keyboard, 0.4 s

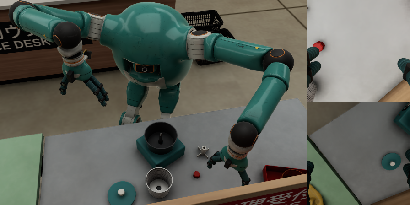R -230 666 632, 0 100 0, 96 0 -27, 126, tips 0 -75 146, 12 74 147, -12 74 147. L 250 866 450, 0 100 -1, 70 0 -72, 112, tips 0 66 146, 12 -64 147, -12 -64 147. Base. Camera 1696, 0 74 67, 100 0 0

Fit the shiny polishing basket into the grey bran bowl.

L> a94 w1 q2
